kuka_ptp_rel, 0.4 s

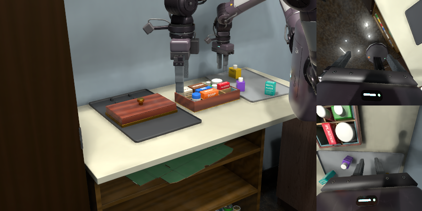R joints -15 128 -27 85 -47 40 -124, 368 -628 103, 0 1 -100, 66 -75 -1, 31. L joints 159 27 -140 96 -81 55 135, 464 227 330, 0 0 -100, 0 -100 0, 110. Torso joints 703. Base. Camera 345 1234 682, 17 -91 -39, -99 -17 -4

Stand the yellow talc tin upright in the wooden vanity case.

R: PTP_REL {A1 -5.81, A2 -3.60, A3 -6.47, A4 -15.66, A5 5.14, A6 8.54, A7 -9.54}
L: PTP_REL {A1 -0.05, A2 -0.03, A3 -0.03, A4 -0.06, A5 0.02, A6 0.00, A7 -0.03}
